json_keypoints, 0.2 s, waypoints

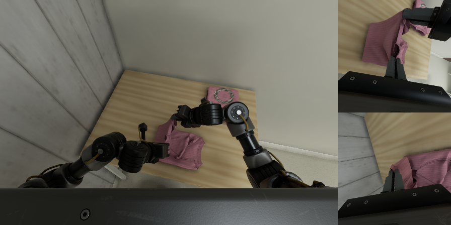R 486 -26 192, 35 60 -72, -16 -72 -68, 4. L 353 17 192, 44 -43 -79, -21 -91 37, 4. Base. Head 0 58. Camera 119 0 828, 53 0 -85, 0 -100 0
{"right": {"points": [444.3, -97.4, 278.8, 488.4, -16.8, 200.6, 484.5, -34.4, 184.1]}, "left": {"points": [299.8, 68.2, 287.1, 350.7, 6.5, 196.8, 355.5, 27.8, 188.1]}, "base": [0.0, 0.0, 0.000], "head": [-0.001, 1.012]}

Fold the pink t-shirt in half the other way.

{"right": {"points": [439.4, -119.8, 273.2, 483.4, -39.9, 194.4, 480.0, -55.1, 180.0]}, "left": {"points": [298.1, 48.5, 283.0, 346.3, -13.8, 191.9, 350.4, 4.1, 184.0]}}
